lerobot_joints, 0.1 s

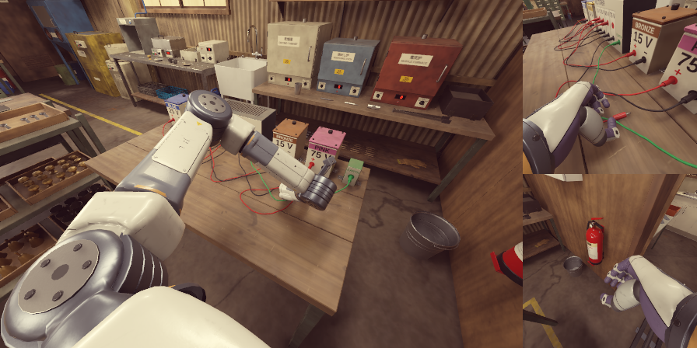R joints 113 67 -89 126 -116 95 -58, 525 -289 302, 42 28 -86, 55 -84 0, 22, tips 15 29 124, 21 65 126, 4 65 125, -12 66 122, -28 68 109. L joints 97 35 -123 107 -128 93 1, 576 254 34, 51 0 -86, 1 -100 0, 11, tips 17 -28 107, 17 -66 108, 7 -43 74, -10 -41 66, -22 -39 60. Torso joints 668. Base. Head 39 41. Camera 116 53 548, 59 47 -66, 62 -78 0
{"right_j1.pos": 112.7, "right_j2.pos": 66.5, "right_j3.pos": -88.7, "right_j4.pos": 126.1, "right_j5.pos": -115.6, "right_j6.pos": 94.6, "right_j7.pos": -58.1, "right_grip.pos": 22, "right_thumb_x.pos": 15.1, "right_thumb_y.pos": 28.7, "right_thumb_z.pos": 124.4, "right_index_x.pos": 21.0, "right_index_y.pos": 65.2, "right_index_z.pos": 125.7, "right_middle_x.pos": 4.1, "right_middle_y.pos": 65.3, "right_middle_z.pos": 125.0, "right_ring_x.pos": -12.4, "right_ring_y.pos": 66.2, "right_ring_z.pos": 121.8, "right_little_x.pos": -27.5, "right_little_y.pos": 67.8, "right_little_z.pos": 109.2, "left_j1.pos": 97.1, "left_j2.pos": 34.9, "left_j3.pos": -123.4, "left_j4.pos": 107.2, "left_j5.pos": -127.9, "left_j6.pos": 92.6, "left_j7.pos": 1.3, "left_grip.pos": 12, "left_thumb_x.pos": 17.0, "left_thumb_y.pos": -28.1, "left_thumb_z.pos": 106.6, "left_index_x.pos": 17.4, "left_index_y.pos": -65.5, "left_index_z.pos": 107.6, "left_middle_x.pos": 6.7, "left_middle_y.pos": -43.1, "left_middle_z.pos": 73.9, "left_ring_x.pos": -9.8, "left_ring_y.pos": -40.7, "left_ring_z.pos": 65.7, "left_little_x.pos": -21.8, "left_little_y.pos": -39.5, "left_little_z.pos": 59.6, "t1.pos": 668.2, "forward.pos": 0.0, "left.pos": 0.0, "turn_left.pos": 0.0, "pan.pos": 38.6, "tilt.pos": 41.2}

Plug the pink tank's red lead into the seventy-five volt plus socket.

{"right_j1.pos": 112.7, "right_j2.pos": 66.5, "right_j3.pos": -88.7, "right_j4.pos": 126.0, "right_j5.pos": -115.6, "right_j6.pos": 94.6, "right_j7.pos": -58.1, "right_grip.pos": 22, "right_thumb_x.pos": 15.0, "right_thumb_y.pos": 28.4, "right_thumb_z.pos": 124.4, "right_index_x.pos": 21.0, "right_index_y.pos": 65.1, "right_index_z.pos": 126.0, "right_middle_x.pos": 4.1, "right_middle_y.pos": 64.8, "right_middle_z.pos": 125.5, "right_ring_x.pos": -12.5, "right_ring_y.pos": 66.4, "right_ring_z.pos": 121.8, "right_little_x.pos": -27.4, "right_little_y.pos": 67.7, "right_little_z.pos": 109.2, "left_j1.pos": 96.6, "left_j2.pos": 33.3, "left_j3.pos": -123.0, "left_j4.pos": 102.1, "left_j5.pos": -127.5, "left_j6.pos": 90.7, "left_j7.pos": -2.0, "left_grip.pos": 12, "left_thumb_x.pos": 16.5, "left_thumb_y.pos": -27.9, "left_thumb_z.pos": 106.5, "left_index_x.pos": 17.3, "left_index_y.pos": -65.4, "left_index_z.pos": 107.6, "left_middle_x.pos": 6.6, "left_middle_y.pos": -43.1, "left_middle_z.pos": 74.0, "left_ring_x.pos": -9.8, "left_ring_y.pos": -40.8, "left_ring_z.pos": 65.3, "left_little_x.pos": -21.6, "left_little_y.pos": -39.5, "left_little_z.pos": 59.7, "t1.pos": 668.2, "forward.pos": 0.0, "left.pos": 0.0, "turn_left.pos": 0.0, "pan.pos": 38.7, "tilt.pos": 41.3}
